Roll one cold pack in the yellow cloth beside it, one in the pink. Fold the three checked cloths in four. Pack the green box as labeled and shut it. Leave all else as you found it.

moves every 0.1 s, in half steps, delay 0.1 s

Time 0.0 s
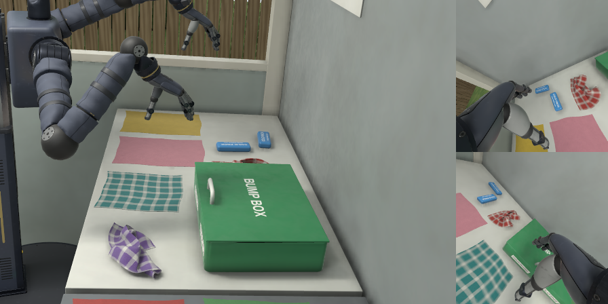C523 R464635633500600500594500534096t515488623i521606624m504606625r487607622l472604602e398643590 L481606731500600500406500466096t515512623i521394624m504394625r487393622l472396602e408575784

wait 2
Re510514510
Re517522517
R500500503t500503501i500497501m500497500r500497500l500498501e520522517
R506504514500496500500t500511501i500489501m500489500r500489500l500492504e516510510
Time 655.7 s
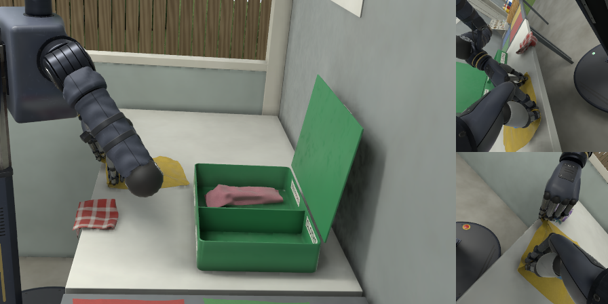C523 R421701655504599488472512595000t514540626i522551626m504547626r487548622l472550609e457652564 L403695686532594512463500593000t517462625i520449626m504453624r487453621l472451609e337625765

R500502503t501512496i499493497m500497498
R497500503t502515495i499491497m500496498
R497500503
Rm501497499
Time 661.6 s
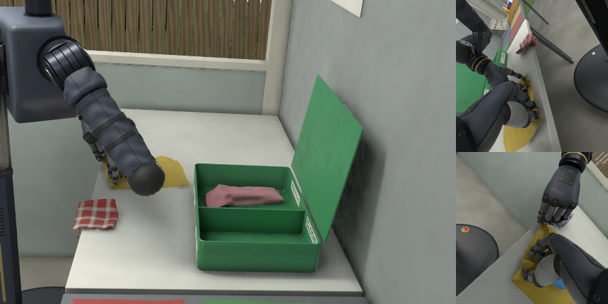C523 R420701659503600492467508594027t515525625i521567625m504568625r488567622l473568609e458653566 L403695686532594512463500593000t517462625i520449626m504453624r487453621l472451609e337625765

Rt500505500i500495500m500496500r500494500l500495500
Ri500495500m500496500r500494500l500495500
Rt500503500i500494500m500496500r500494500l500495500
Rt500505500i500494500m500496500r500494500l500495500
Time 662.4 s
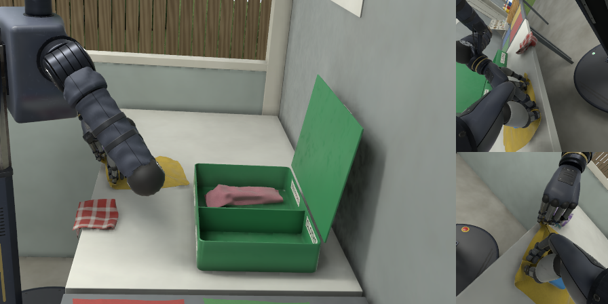C523 R420701659503600492467508594008t515535625i521556626m504559625r487552622l472556609e458653566 L403695686532594512463500593000t517462625i520449626m504453625r487453621l472451609e337625765

Rt500505500i500494499m500495500l500495500
Ri500494499m500495500l500496500
Rt500507499i500494498m500494499
Rt500506499i500497499m500494499
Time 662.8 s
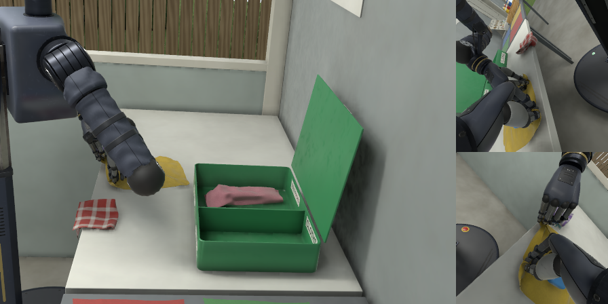C523 R420701659503600492467509594001t515537625i521552626m504554626r487547622l472550609e458653566 L403695686532594512463500593000t517462625i520448626m504452625r487453621l472451609e337625765

Rt500504499m500493499
Rt500508498i499495499m500498499
Rt501513496i499492497m501497498
Rt501516495i499491497m501497498
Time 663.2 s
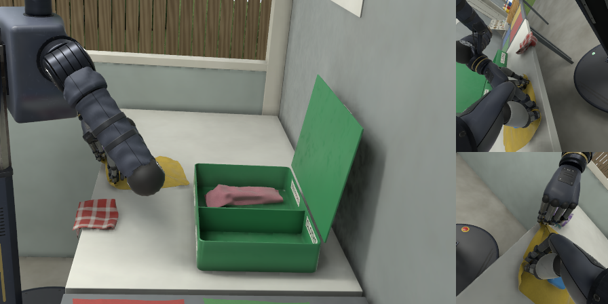C523 R420701659503600492467509594000t515537626i521552626m503552626r487546622l472549609e458653567 L403695686532594512463500593000t517462625i520448626m504452625r487453621l472451609e337625765

Ri499492497
Rm500495498
R500502500t501516495
hold
hold
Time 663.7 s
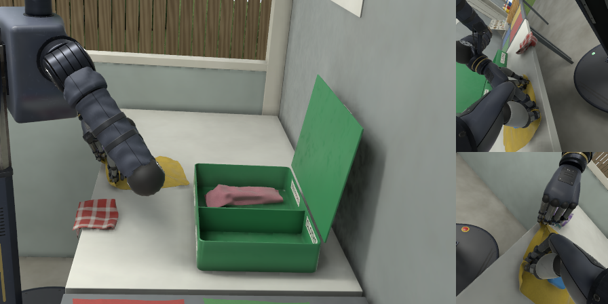C523 R420701659503600492467509594000t515537626i521552626m504553626r487546622l472549609e458653567 L403695686532594512463500593000t517462625i520448626m504452625r487453621l472451609e337625765

R500502500
R500502503
hold
hold
R499504501
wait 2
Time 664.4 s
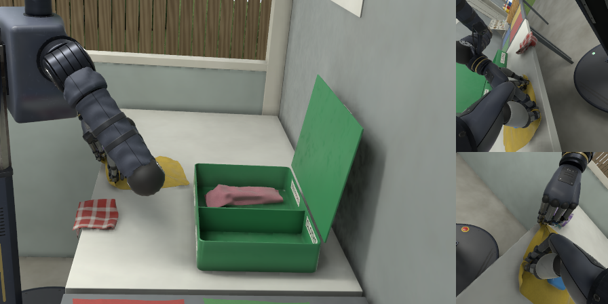C523 R420701659503600492467509594000t515537626i521552626m503552626r487546622l472549609e457653567 L403695686532594512463500593000t517462625i520448626m504452625r487453621l472451609e337625765

R500504503
hold
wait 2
R500504503
hold
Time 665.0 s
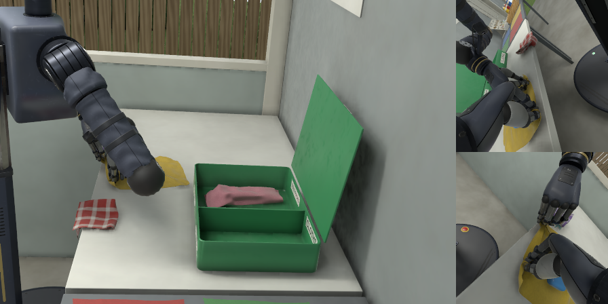C523 R420701660503600492467509594000t515537626i521552626m503552626r487546622l472549609e457653568 L403695686532594512463500593000t517462625i520448626m504452625r487453621l472451609e337625765

R500504503
hold
R499504501
R499504501
R499504504
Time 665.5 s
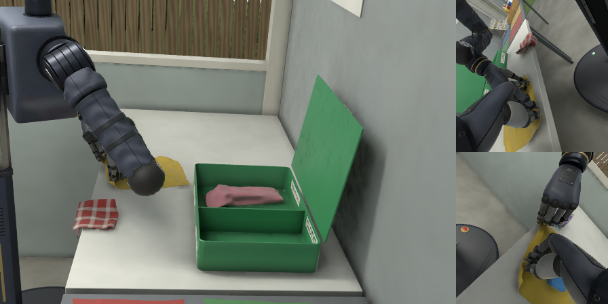C523 R420701660503600492467509594000t515537626i521552626m503552626r487546622l472549609e457654568 L403695686532594512463500593000t517462625i520448626m504453625r487453621l472451609e337625765

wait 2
R499504501
hold
R500504503
R500504503
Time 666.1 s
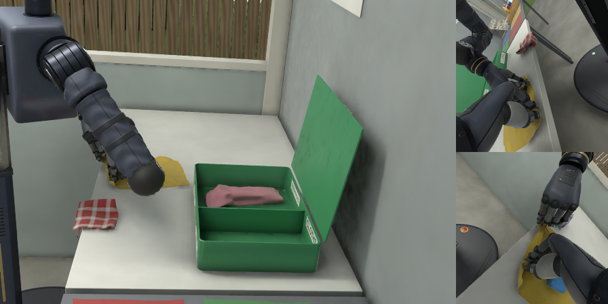C523 R420701661503600492467509594000t515537626i521552626m503552626r487546622l472549609e457654569 L403695686532594512463500593000t517462625i520449626m504453625r487453621l472451609e337625765

hold
R499506501
hold
R499504501
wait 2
R500502500501500501500t502521492i499489495m501494497 L500498500500500503500
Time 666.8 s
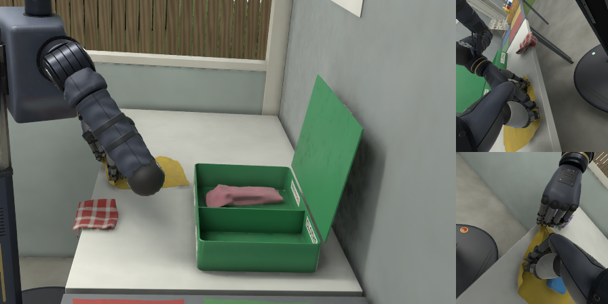C523 R419701661503600492467509594000t515537626i521552626m504552626r487546622l472549609e457654569 L403695686532594512463500593000t517462625i520449626m504453624r487453621l472451609e337625765

R500498500t502525490i498486494m501493496 L500496500
R501490499504500501500t502526490 L504494501499500504500
R501482499507498501500 L507492501497500506500
R503478500508498503500 L511488503496500507500
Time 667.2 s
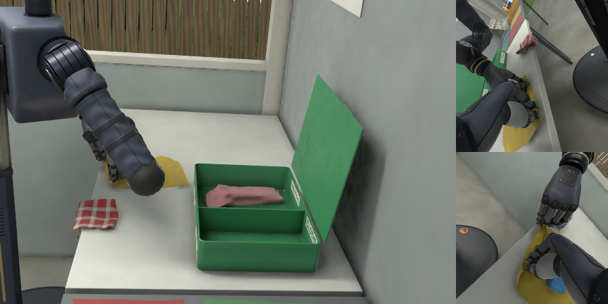C523 R420701661502600493467507594000t514538625i519552626m504553626r487546622l472549609e457654568 L403695686530595512463500593000t517462625i520449626m504453624r487453621l472451609e338625766

R504476499508498503500 L513488504497500508500
R507474499506498503500 L514486506497500508500
R508472500504498504500 L517484506496500510500
R514468503 L523480508496500513500e538476510
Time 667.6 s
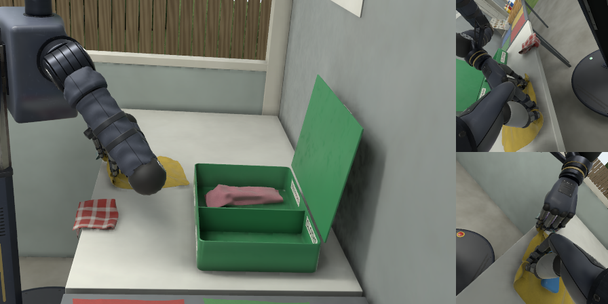C523 R420696661501600499465502594000t514539625i518552626m504553626r487546622l472549609e459651566 L406692687525596510463500593000t517462625i520449626m504453624r487453621l472451609e342622767

R521466504500498503500 L528478508494500514500
R528466506 L535478510493500516500
R531470506499498504500 L537480511493500516500
R531476506497498506500 L537486511496500516500
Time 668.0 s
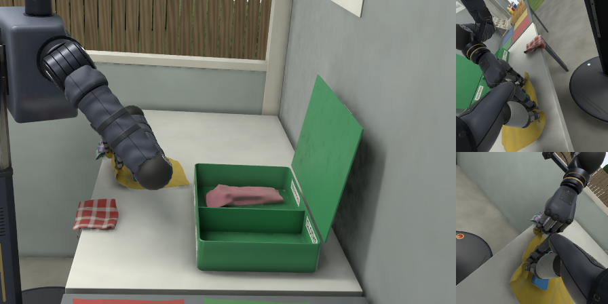C523 R425688662499600499464500593000t514539625i518552626m504553626r487546622l472549609e463647566 L411688689515599506463500593000t517462625i520449626m504453624r487453621l472451609e350617769

R535484507497500506500 L538492510496500516500
R537490508497500508500 L541498510493500516500
R540492511496500510500 L544500513493500516500
R541494513497500508500 L542500511494500517500
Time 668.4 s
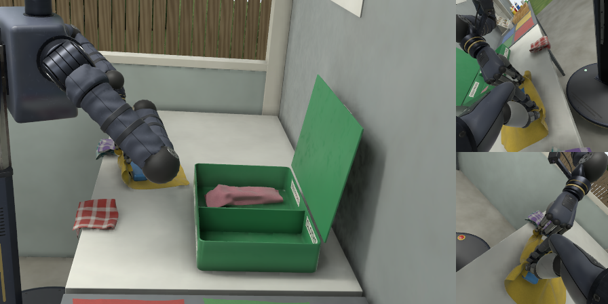C523 R431685663494600497463500593000t514539625i518552626m504553626r487546622l472549609e467643567 L419686691504600501464500593000t517462625i520449626m504453625r487453621l472451609e359615769

R541496513497500508500 L541500510494500517500
R538502510496500510500 L535502510493500516500
R535508510496500513500 L533506510494500514500
R533516510496500513500 L528514508494500514500
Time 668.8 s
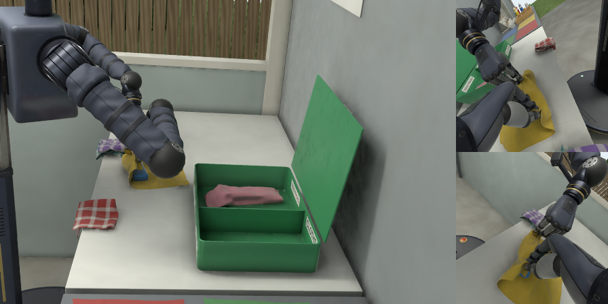C523 R440684666487599495463500593000t514539625i518552626m504553626r487546622l472549609e470640569 L427686693491600497464500593000t517462625i520449626m504453624r487453621l472451609e368615768

R530522510496500510500 L527520507494500514500
R525526508496500510500 L524522507494498514500
R523526508496500510500 L520520506496498513500
R520524506497500508500 L514518506497500511500
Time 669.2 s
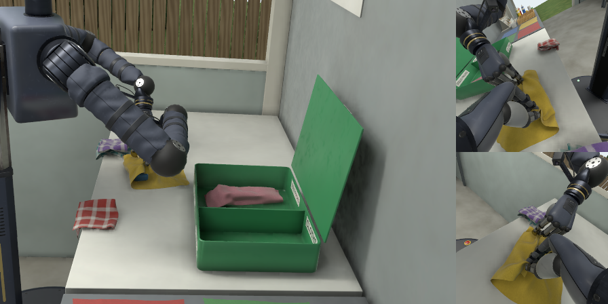C523 R446688668478597491463500593000t514539625i518552626m504553626r487546622l472549609e470641571 L433690695481598492463500593000t517462625i520449626m504453625r487453621l472451609e374618765

R516522504497500506500e503500508 L513516504497500508500i499515494
R511522503497500506500 L511514503496500507500
R510522504497500506500 L510514504496500507500
R508522503499500507500 L508514503499500507500e517504492
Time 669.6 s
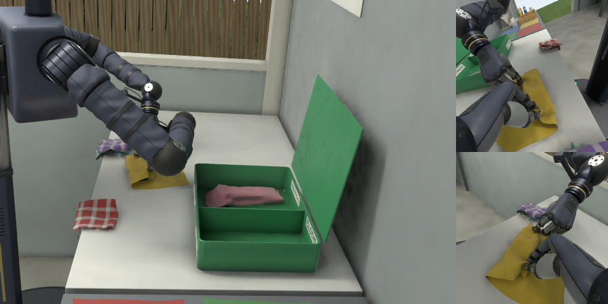C523 R449693669473596489463500593000t514539625i518552626m504553626r487546622l472549609e471641574 L435693695474596489463500593000t516462625i520449626m504453624r487453621l472451609e378621762

R508518503 L507514501499500507500e517502492
R507514501499502504500 L504512501t501476490
R501512501 L501508501499500504500
R500506500499500501500
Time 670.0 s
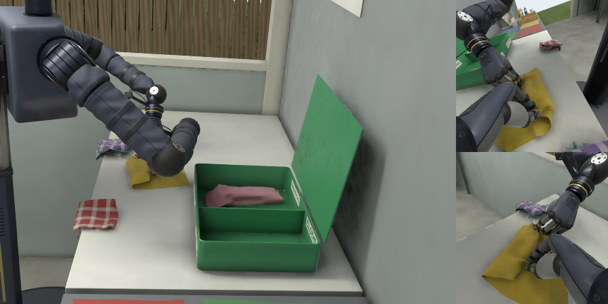C523 R451697669469594488463500593000t514539625i518552626m504553626r487546622l472549609e470643575 L436695696469594488463500593000t516462625i520449626m504454624r487453621l472451609e381622761

R500502500
L500506500
hold
Rt503524491r500501500 L499506501t501477491i500513495
R501500499t503515494i502492497m500498498r499506500l499505501 Lt500485494i501506497m500497500r500495501l499495501
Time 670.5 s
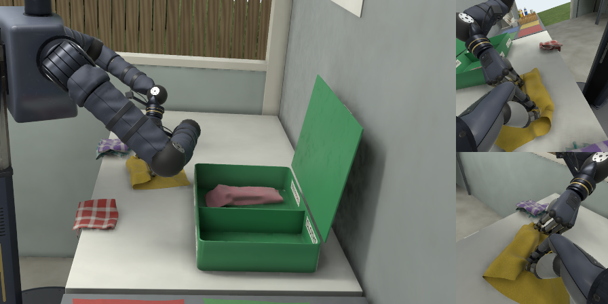C523 R451698669468594488463500593000t514539625i518552626m504553626r487546622l472549609e470643576 L437695696468594487463500593000t516462625i520449626m504454624r487453621l472451609e381622760

R503500497t502499498i503506500m500508499r500513500l498512501 L497506503t499501498i501492501m500486502r499485501l499488501
R503500497t501487499i503516500m500514499r500521500l499522501 L497504506t498512499i500483501m500481502r500482501l500482501
R503500494t501484500i502519501m500515500l500517500 L497500506t499514500i500481501m500483502r501487500l500486500
R501498493i501513499r500510500l501509499 L497498506t500513500i500484498m500481501r501491499
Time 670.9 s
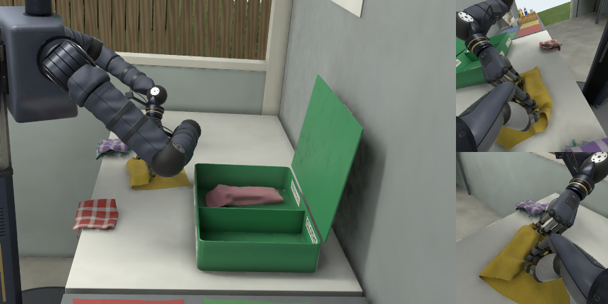C523 R451698669468594488464500593013t515534624i521561626m504563625r487562622l471565611e470643575 L436696697468594487463500593011t515467624i521441627m504442624r487438622l471437610e381622761

R501498493t500494500i500504499m500504500r500504500l501504499 L497498506t500505500i500493498m500485501r500494499l501494499
R503498494l501502499 L497498506m500488501
R503500494 L499498504r500498500
R501500496 L499498504i500501500m500498500
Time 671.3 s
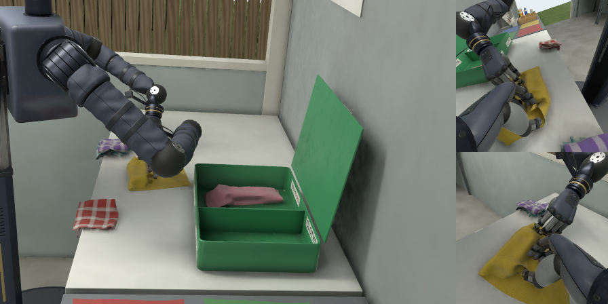C523 R452697667468594488464500593030t515524624i521569625m504569625r487569622l472571609e470643574 L436695698468594488463500593033t515476624i521430625m504425625r487431621l473429609e380622761

R501500496 Lm500501500
Lm500504500
Lm500506500
Lm500505500
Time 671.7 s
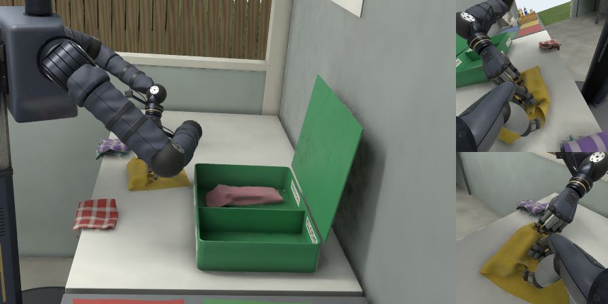C523 R452697667468594488463500593030t515524624i521569625m504569625r487569622l473572609e470643573 L436695698468594488463500593032t515476624i521431625m504426625r488431622l473428609e380622761

Lm500504500
R500498500t500496500i500505500m500505500r500505500l500505500 L500498500t500505500i500494500m500496500r500494500l500495500
R500492500t500492500i500508500m500508500r500508500l500508500 L500494500t500508500i500492500m500493500r500492500l500492500
R500486500500500497500 L499490501500500497500m500493500
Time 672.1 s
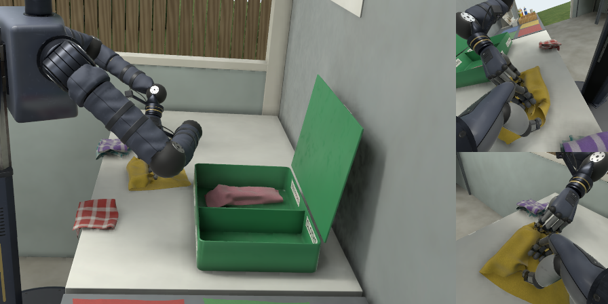C523 R452697667468594488463500593034t515523624i521572625m504572625r487572622l473574609e470643573 L436695698468594488463500593034t515478624i521428625m504428625r488428622l473426609e380622761

R504480501503500494500 L501484504501500496500
R507476501504500493500 L506480506503500494500
R511476503503500492500 L508480506504500493500
R516480504503500492500 L511486506503500492500
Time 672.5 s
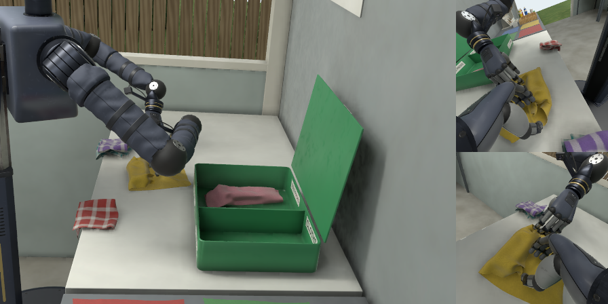C523 R453693667472595489464500593046t515517624i521577625m504577625r487577622l473579609e471641572 L436691699471595489463500593045t515483624i521423625m504423625r488423622l473420609e379620762

R518488507506498489500 L514492508503500489500
R521496507506498486500 L520496511506500486500
R527498510506498483500 L528500511507500484500
R535500516506498483500 L538500513507500484500
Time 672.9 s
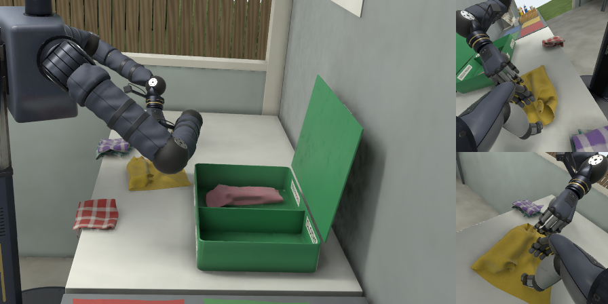C523 R458691669481598492463500593046t515516624i521577625m504577625r487577622l473579609e472639572 L441690701480598492463500593045t515483624i521423625m504423625r488423622l473420609e378619763

R542500520507498484500 L547502516506500483500e517496494
R548502523507498484500 L555504518506500483500
R550502524506498486500 L558506518507500484500
R547504524506498486500 L557508517507500484500
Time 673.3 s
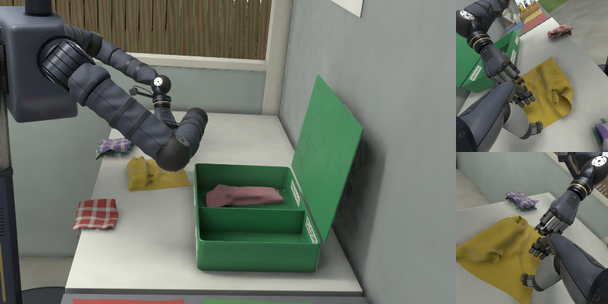C523 R467691673493600497461500592046t515516624i521577625m504577625r487577622l473579609e473638575 L451691705492600497463500593045t515483624i521423625m504423625r488423622l473420609e381618762

R540504520506498489500 L548506514504500487500
R528502514503498492500 L534504511503500492500
R516500507501500496500 L517502506
hold
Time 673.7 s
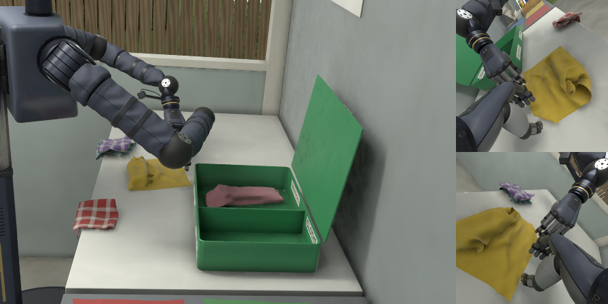C523 R475692677500600500460500592046t515516624i521577625m504577625r487577622l473579609e474638579 L461692708499600500463500593045t515483624i521423625m504423625r488423622l473420609e385620760

R500500500
hold
L501500499
R499506496500502500500 L504506496501496499500
R499512493500504500500 L504512490501490499500
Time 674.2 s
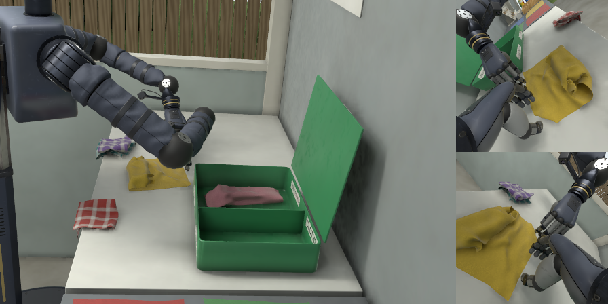C523 R475692677500600500460500592046t515516624i521577625m504577625r487577622l473579609e474638579 L461692708499600500463500593045t515483624i521423625m504423625r488423622l473420609e386620759

R499518487500506500500 L503518486500486500500
R497522486500508500500 L506522483500482500500e506502497
R497526489500510500500 L506524486500478500500
R499524493500508500500 L506522492500476500500
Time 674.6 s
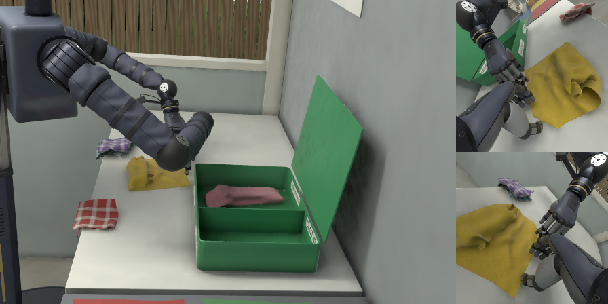C523 R475695675500600500464500593046t515516624i521577625m504577625r487577622l473579609e473640576 L462696705500600500455500589045t515483624i521423625m504423625r488423622l473420609e386621759

R499522496499506499500 L501520496500484500500
R499518499 L499518499
R500514500500500500500 L500514500
R500510500 L500512500
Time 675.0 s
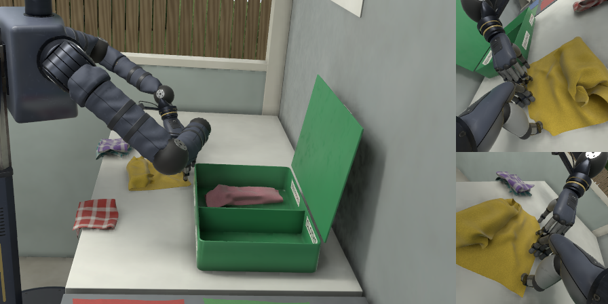C523 R475700674500600499469501595046t515516624i521577625m504577625r487577622l473579609e471641575 L463700704500600500445499583045t515483624i521423625m504423625r488423622l473420609e386622758

R500508500 L500508500
R500506500 L500506500
hold
hold
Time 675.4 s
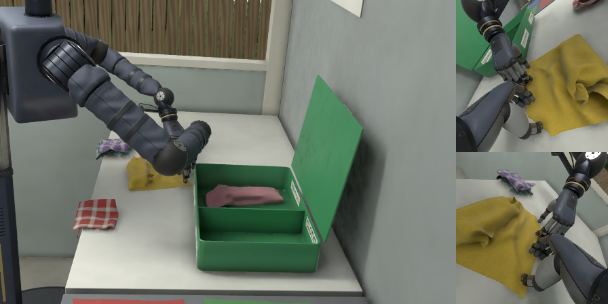C523 R475702674500600500468500595046t515516624i521577625m504577625r487577622l473579609e471642575 L463702704500600500445500583045t515483624i521423625m504423625r488423622l473420609e386623758

hold
Rt500506500i500496500m500495500r500494500l500495500 Lt500494500i500504500m500504500r500505500l500506500
R499502501
Ri500496500r500494500l500495500 Li500504500m500504500r500505500
Rt500504500i500496500m500495500r500494500l500495500 Lt500496500i500504500m500504500r500505500l500505500
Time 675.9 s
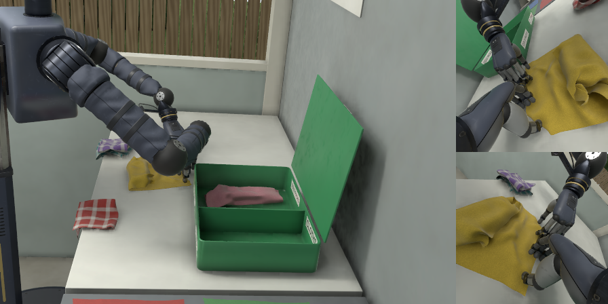C523 R475702674500600500468500595039t515520624i521574625m504574625r487572622l473575609e471642576 L463702704500600500445500583038t515479624i521426625m504426625r488427622l473426609e386623758

Rt500504500i500496500r500494500l500495500 Lt500496500i500504500m500505500r500505500l500505500
Rt500504500i500496500m500495500r500494500l500495500 Li500504500r500505500l500505500
Rt500504500i500496500m500495500r500494499l500495500 Lt500496500i500504500m500505500r500505500l500505500
Rt500504500i500495500m500495500r500494500l500495500 Lt500496500i500504500m500505500r500505500l500505500
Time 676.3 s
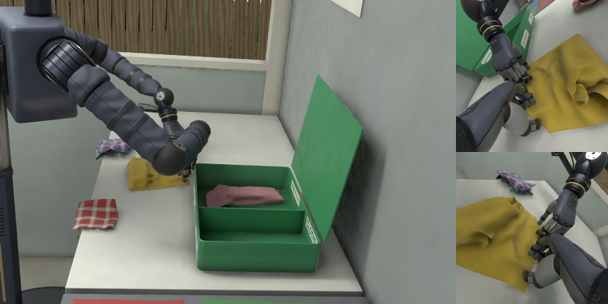C523 R475702674500600500468500595031t515524624i521570625m504570625r487565622l473569609e471642576 L463702704500600500445500583030t515476624i521431625m504430625r488433622l473431609e387623758

Rt500504500i500495500m500495500r500494500l500495500 Lt500496500i500505500m500505500r500505500l500505500
Rt500505500i500495500m500494500r500495500l500495500 Lt500496500i500505500m500505500r500505500l500505500
R501504499t500505500i500495500r500494500l500495500 L500504500t500495500i500506500m500505500r500505500l500504500
Rt500505500i500495500m500494500r500494500l500495500 Lt500495500i500506500m500505500r500505500l500504500
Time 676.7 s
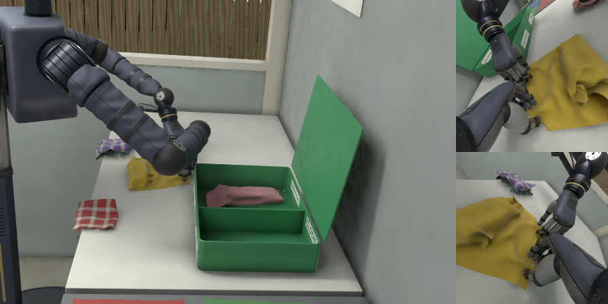C523 R475701674500600500468500595022t515529624i521564625m503566626r487558622l473563609e471642576 L463701704500600500445500583022t515472624i521433626m504436625r488439622l473437609e387623758

Rt500505500i500495500m501498499r500494500l500495500 Lt500495500i500507499m500505500r500505500l500504500
Rt500505500i500495500r500494500l500495500 Lt500495500i500503499m500505500r500505500l500504500
Rt500505500i500495500r500494500l500495500 Lt500495500m500505500r500505500l500504500
Rt500505500i500494500r500495500l500495500 Lt500495500m500505500r500505500l500505500
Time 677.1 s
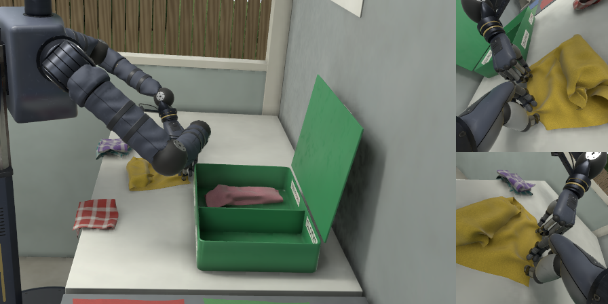C523 R475701674500600500468500595012t515534625i521559626m504564625r487551622l473557609e471642576 L463701703500600500445500583011t515466625i521436626m504442625r488445622l473442609e387623757

Rt500505500i500493500l500495500 Lt500495500m500505500r500505500l500505500
Rt500505500i500493499l500495500 Lt500495500m500505500r500505500l500505500
Rt500505500i500492499l500496500 Lt500494500m500506500r500505500l500505500
Rt500506500i500492498l500497500 Lt500493499m500501499
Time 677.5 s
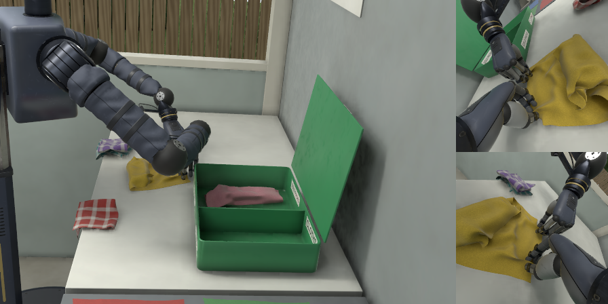C523 R475701674500600500468500595005t515539625i521554626m504564625r487547622l473551609e471642576 L463701704500600500445500583005t515462625i521437625m504446626r487451622l473448609e387623757

Rt499507499i500497499 Lt501492499
Rt500504498i499495498r500504500l500503500 Lt501492499
Rt500509497i499492498m500498500 Lt501495499m500502499r500494500l500498500
Rt501512496i499491497m500497500 Lt501494497i500503499m500504499l500495500
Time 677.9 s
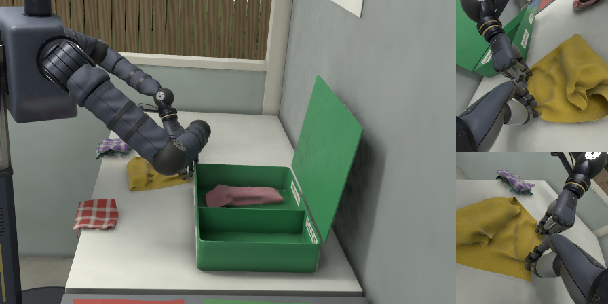C523 R475701674500600500468500595003t514540625i521552626m504564625r487549622l473550609e471642576 L463701704500600500445500583002t515458625i521437625m504445626r487453622l473451609e387623758

Lt501491496i500505499m500506498r500495500
hold
hold
Rr500499500
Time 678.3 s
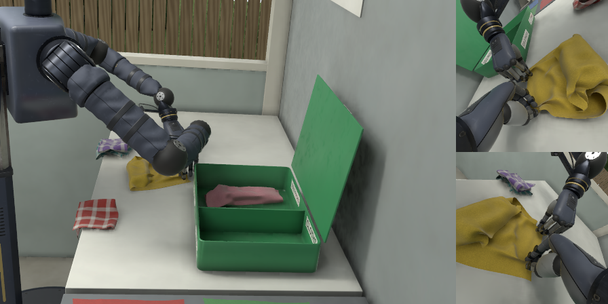C523 R475701674500600500468500595000t514542625i522553627m504561625r487551622l473553609e471642576 L463701704500600500445500583000t516456624i521441625m504446626r487448622l473446609e387623757

R499504501
L500504500
hold
R500504503 L500504500
hold
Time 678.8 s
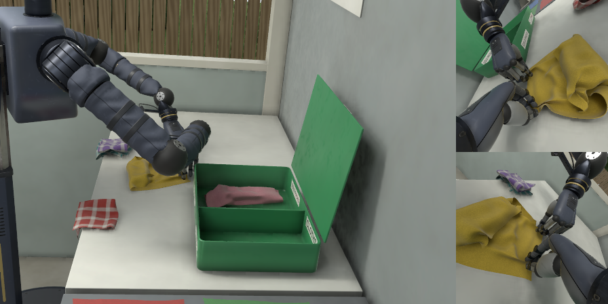C523 R475701674500600500468500595000t514542625i522553627m504561625r487550622l473553609e471642576 L463701703500600500445500583000t516456624i521441625m504446626r487448622l473446609e387623757

L501504499
R499504501
hold
R500504503
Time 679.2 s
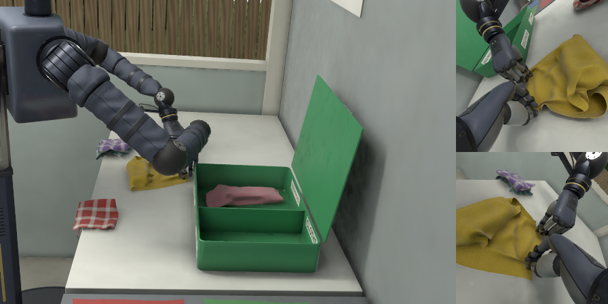C523 R475701675500600500468500595000t514542625i522553627m504561625r487550622l473553609e471642576 L463701703500600500445500583000t516456624i521441625m504446626r487448622l473446609e387623757

R500504503 L501504499
R500504503
R499504501
R499504501
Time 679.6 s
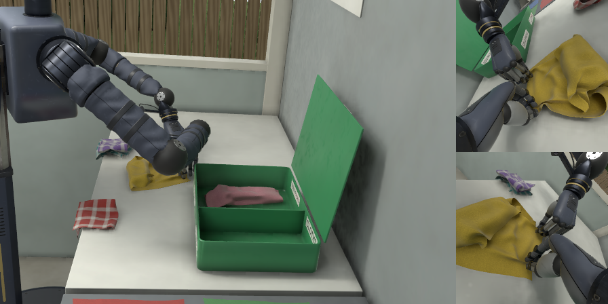C523 R475701675500600500468500595000t514542625i522553626m504561625r487550622l473553609e471642577 L464701703500600500445500583000t516456624i521441625m504446626r487448622l473446609e387623757

L501504499
R500504503
R500504503
L500504500
R499504501 L501504499
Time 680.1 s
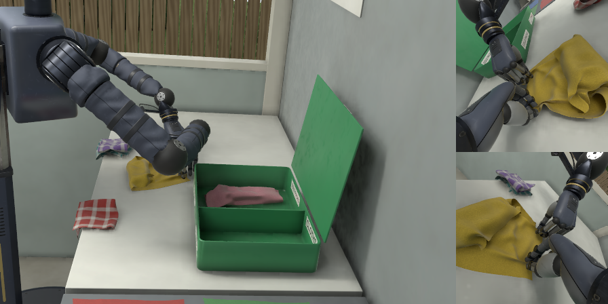C523 R474701676500600500468500595000t513542625i522553626m504561625r487550622l473553609e471642577 L464701703500600500445500583000t516456624i521441625m504446626r487448622l473446609e387623757

R500504503
hold
R500504503 L500504500
hold
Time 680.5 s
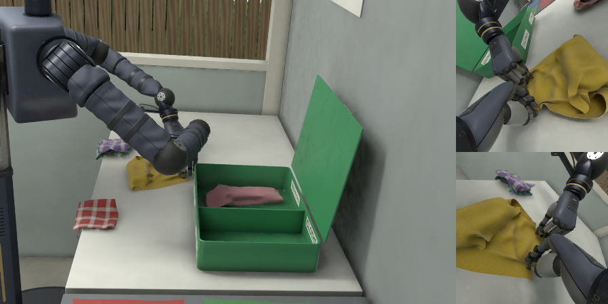C523 R474701676500600500468500595000t513542625i522553626m504561625r487550622l473553609e471643577 L464701702500600500445500583000t516456624i521441625m504446626r487448622l473446609e388624757

L501504499
hold
hold
hold
R499500501500500497500t503515494i498488496m500498499e504494499 L499500501t501488495i499503499m501505498
